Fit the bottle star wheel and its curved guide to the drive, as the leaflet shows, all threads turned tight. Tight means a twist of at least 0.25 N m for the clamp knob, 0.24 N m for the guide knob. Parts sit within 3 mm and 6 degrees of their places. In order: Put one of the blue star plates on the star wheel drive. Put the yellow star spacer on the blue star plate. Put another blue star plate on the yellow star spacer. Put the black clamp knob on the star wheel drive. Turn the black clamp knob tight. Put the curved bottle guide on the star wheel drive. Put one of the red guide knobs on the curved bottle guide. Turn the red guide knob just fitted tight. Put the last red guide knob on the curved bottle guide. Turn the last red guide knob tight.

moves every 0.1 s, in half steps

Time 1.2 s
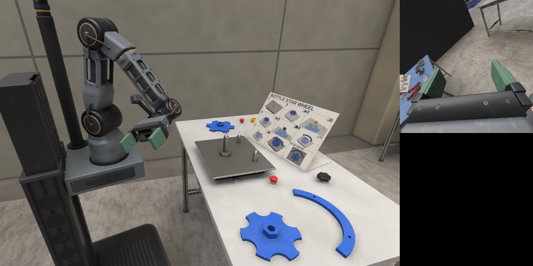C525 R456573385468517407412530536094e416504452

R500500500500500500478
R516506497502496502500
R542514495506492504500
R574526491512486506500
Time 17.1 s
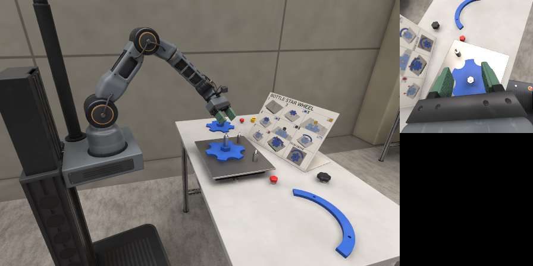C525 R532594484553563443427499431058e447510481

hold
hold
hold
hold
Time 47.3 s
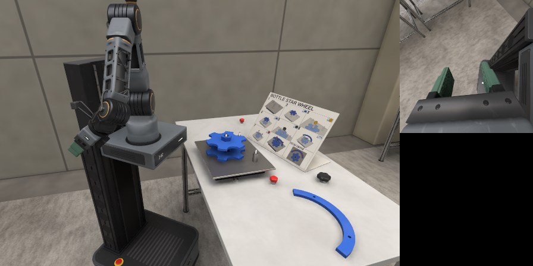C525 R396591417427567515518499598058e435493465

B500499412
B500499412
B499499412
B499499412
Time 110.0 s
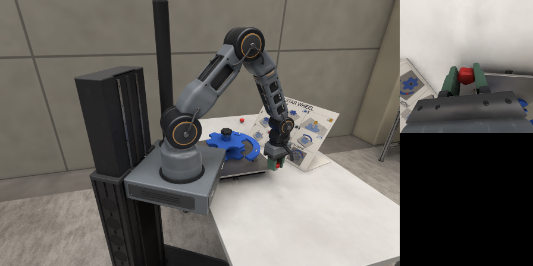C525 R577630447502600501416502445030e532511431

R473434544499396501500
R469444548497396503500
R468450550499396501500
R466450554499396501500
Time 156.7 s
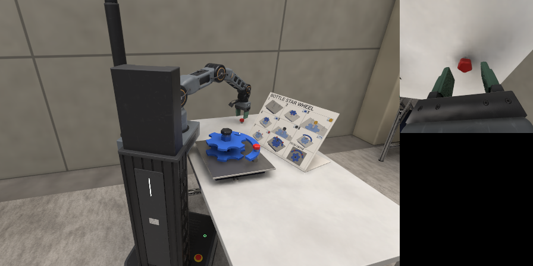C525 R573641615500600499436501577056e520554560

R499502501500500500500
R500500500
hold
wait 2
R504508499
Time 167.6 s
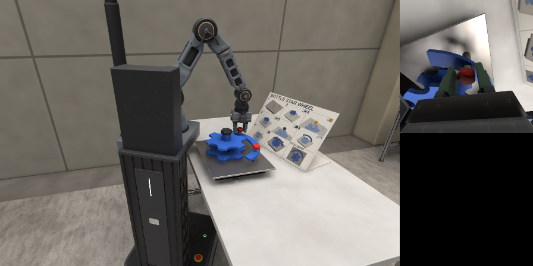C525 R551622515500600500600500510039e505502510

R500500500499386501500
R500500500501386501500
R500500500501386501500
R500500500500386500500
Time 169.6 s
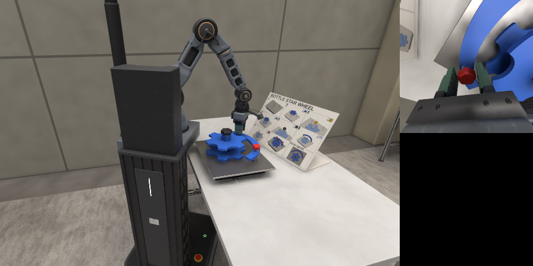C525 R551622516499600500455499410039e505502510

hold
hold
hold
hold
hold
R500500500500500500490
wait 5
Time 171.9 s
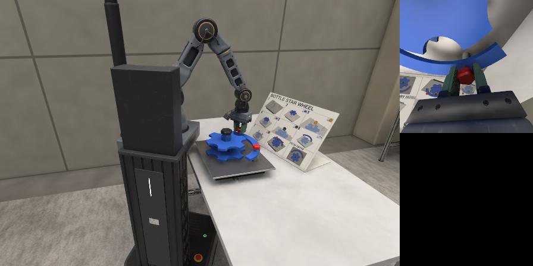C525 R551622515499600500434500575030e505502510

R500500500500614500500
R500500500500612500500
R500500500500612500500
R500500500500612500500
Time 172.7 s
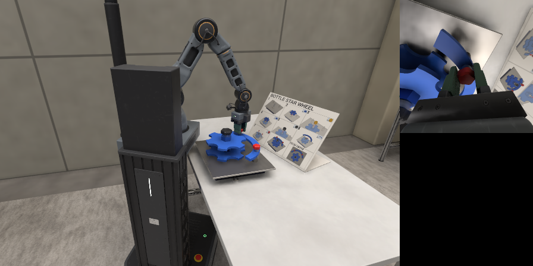C525 R551623515499600500575501566030e505502510

R500500500500612500500
R500500500500612500500
R500500500500614500500
R500500500500614500500
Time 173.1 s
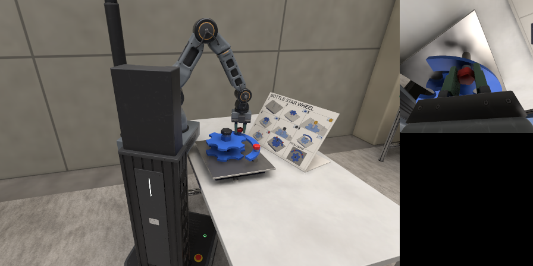C525 R551623515499600500598501478030e505502510

R500500500500614500500
R500500500500610500500
R500500500500600500500
R500500500500586500510
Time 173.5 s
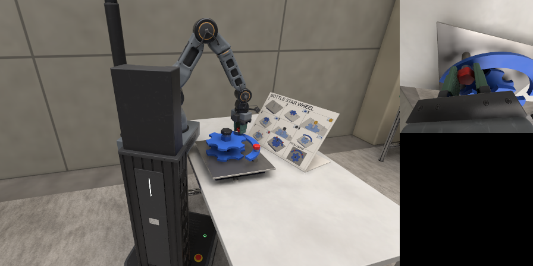C525 R551623515499600500553500415030e505502510

R500500500500554500509
R500500500500522500500
hold
hold
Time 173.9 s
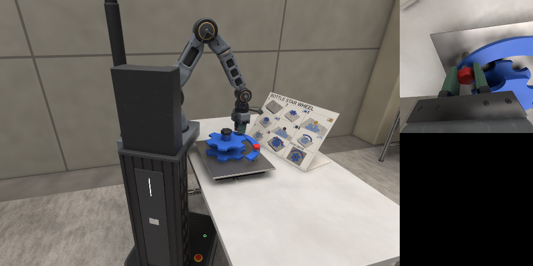C525 R551623515499600500530500405033e505502510

R500500500500500500500
hold
hold
hold
R500500500500468500500
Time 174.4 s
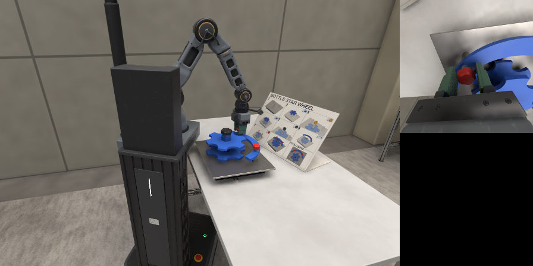C525 R551623515499600500532500405039e505502510

R500500500500432500500
R500500500500406500500
R500500500500394500500
R500500500500388500500
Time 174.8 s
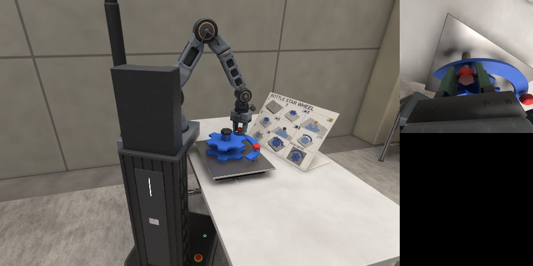C525 R551623515499600500586501449039e505502510

R500500500500386500500
R500500500500386500500
R500500500500386500500
R500500500500386500500
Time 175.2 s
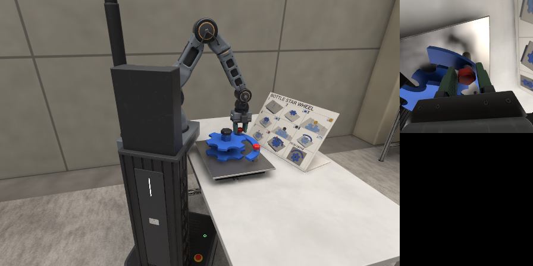C525 R551623515499600500598501520039e505502510

R500500500500386500500
R500500500500386500500
R500500500499386501500
R500500500499386501500
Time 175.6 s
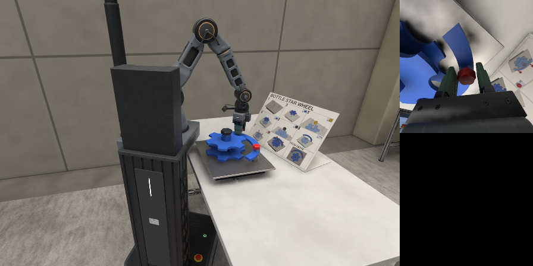C525 R551623515499600500550501587039e505502510

R501500501500386500500
R500498500501386501500
R500498500500386500500
R500500500500386500500
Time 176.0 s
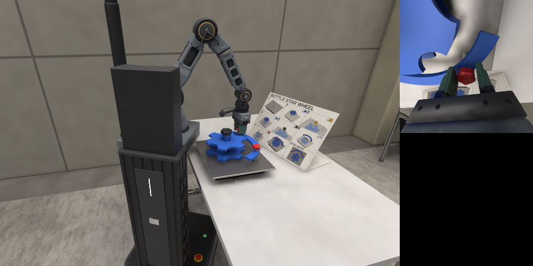C525 R551622515499600500458500591039e505502510

R499502501500386500500
R500500500500386500500
R500500500500386500500
R500500500500386500500
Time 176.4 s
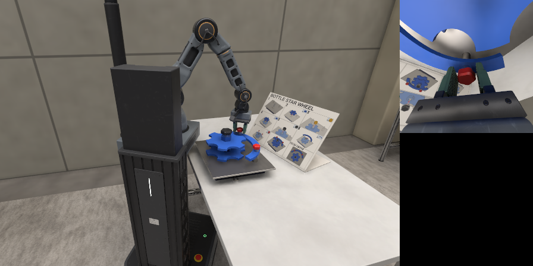C525 R551623515499600500408499539039e505502510

R500500500500386500500
R500500500500386500500
R500500500500386500500
R500500500500386500500
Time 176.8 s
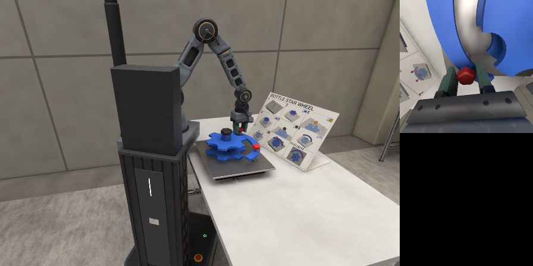C525 R551623516499600500415499448039e505502510

R500500500500388500500
R500500500500400500500
R500500500500418500484
R500498500500452500500
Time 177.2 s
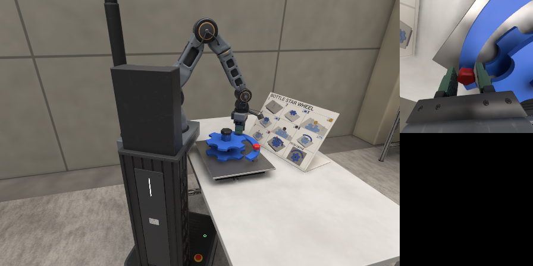C525 R551623515499600500466499406039e505502510

hold
R500500500
hold
hold
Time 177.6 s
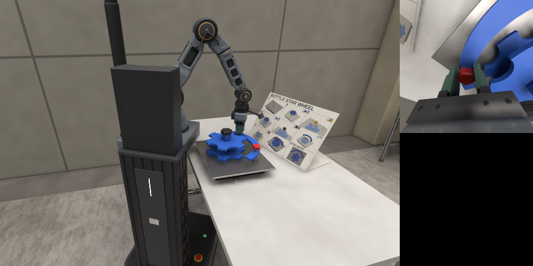C525 R551623515499600500468500405030e505502510

hold
hold
R500500500500534500490
R500500500500572500500
R500500500500596500500
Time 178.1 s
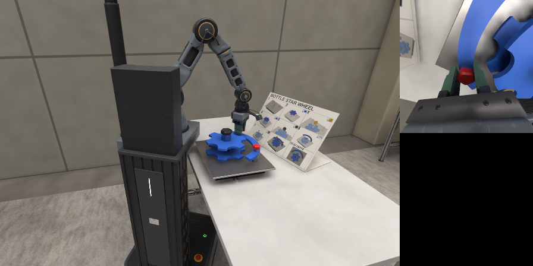C525 R551623515499600500438499421030e505502510

R500500500500606500500
R500500500500612500500
R500500500500612500500
R500500500500612500500
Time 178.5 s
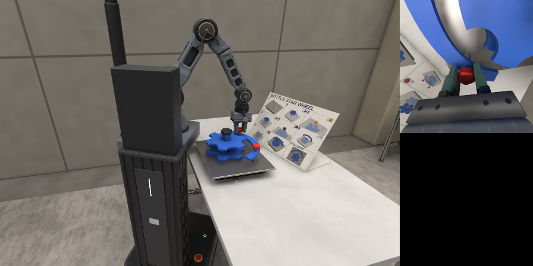C525 R551623515499600500400499491030e505502510

R500500500500614500500
R500500500500614500500
R500500500500612500500
R500500500500612500500
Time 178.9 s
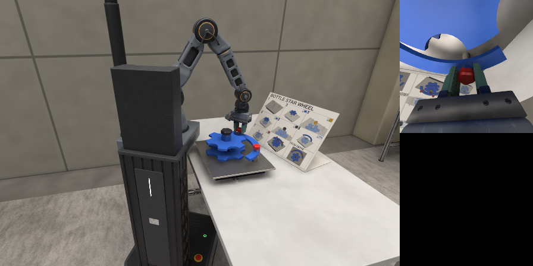C525 R551623515499600500427499568030e505502510

R500502500500614500500
R500502500500614500500
R500502500500612500500
R500502500500612500500
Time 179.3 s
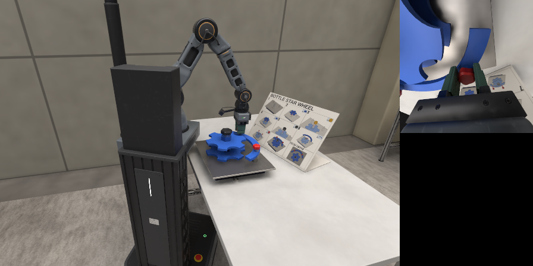C525 R551623515499600500501500600030e505502510

R500502500500614500500
R499502501500614500500
R499502501500612500500
R499502501500612500500
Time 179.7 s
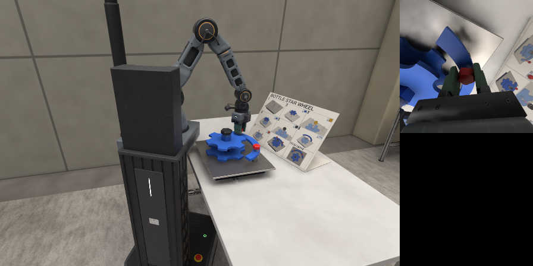C525 R551623515499600500575501566030e505502510

R499502501500614500500
R500502500500612500500
R500502500500612500500
R500502500500614500500
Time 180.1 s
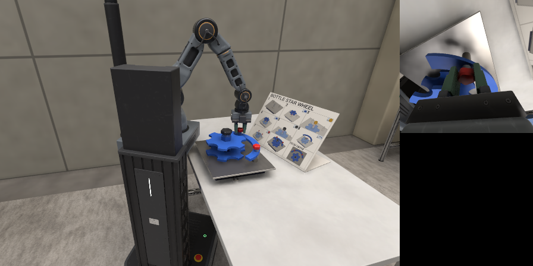C525 R551623515499600500599501489030e505502510

R500502500500614500500
R499502501500612500500
R500502500500610500500
R500502500500602500500
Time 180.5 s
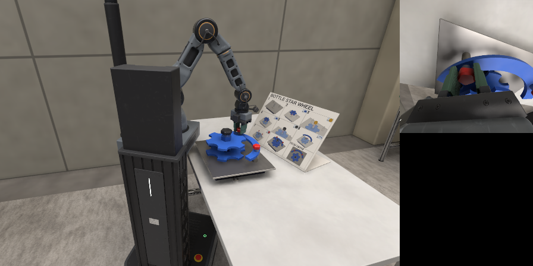C525 R551623515499600500560500420030e505502510

R500502500500586500510
R500502500500554500509
R500502500500524500500
hold
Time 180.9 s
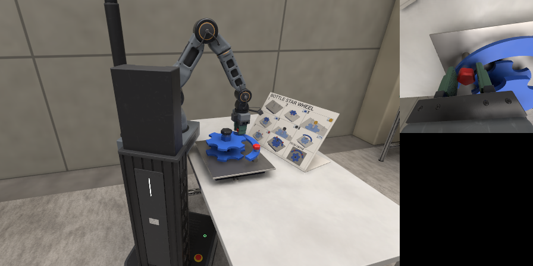C525 R551623515499600500529500404039e505502510

hold
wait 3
R500498500500466500500
R500498500500432500500
R500500500500406500500
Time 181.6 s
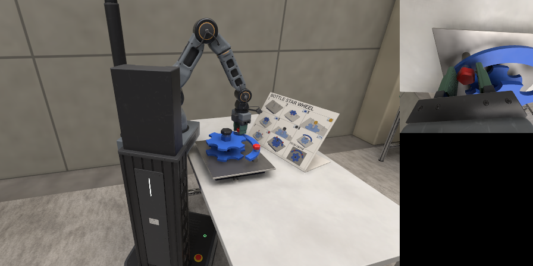C525 R551623515499600500552500414039e505502510

R500500500500392500500
R500500500500386500500
R500500500500386500500
R499500501500386500500
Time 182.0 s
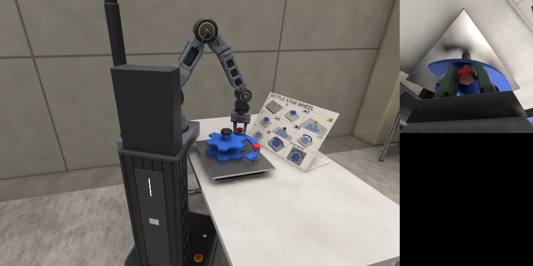C525 R551623515499600500598501479039e505502510

R499500501500386500500
R500500500500384500500
R500500500499384501500
R500500500499386501500
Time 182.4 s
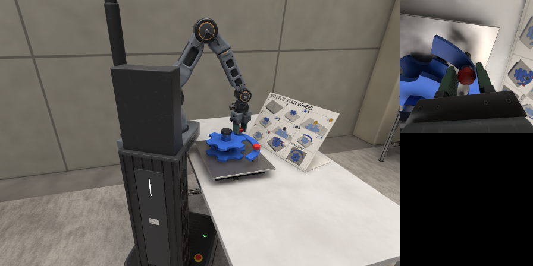C525 R551623515500600500586501551039e505502510

R501500501501386501500
R500500500501384501500
R501500499500386500500
R500500500500386500500
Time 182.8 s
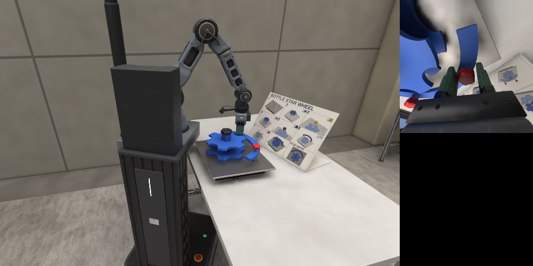C525 R551623515499600500508500600039e505502510

R500500500500386500500
R500500500500384500500
R500500500500384500500
R500500500500386500500
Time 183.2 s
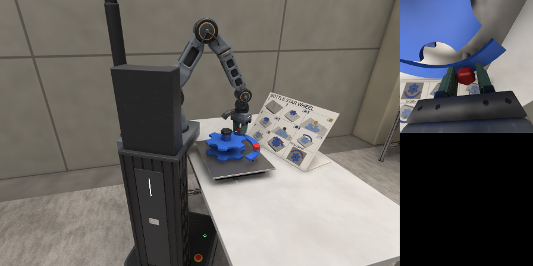C525 R551623515499600500430500572039e505502510

R500500500500386500500
R500500500500386500500
R500500500500386500500
R500500500500386500500
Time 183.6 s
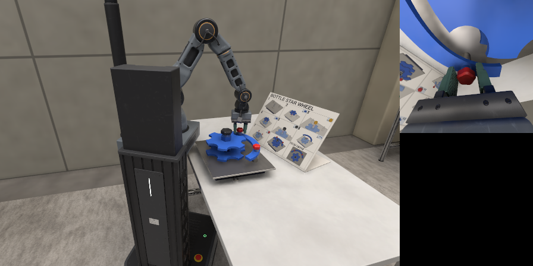C525 R551623515499600500400499506039e505502510

R500500500500384500500
R500500500500384500500
R500500500500388500500
R500500500500400500500
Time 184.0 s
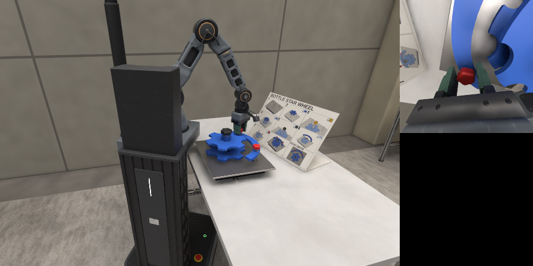C525 R551623515499600500437499422039e505502510

R500500500500418500484
R500500500500452500500
hold
R500500500500498500500
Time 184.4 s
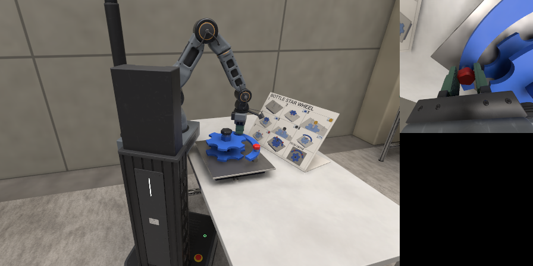C525 R551623515499600500471499404030e505502510

hold
hold
hold
R500500500500500500490
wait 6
R500500500500536500500
R500500500500572500500
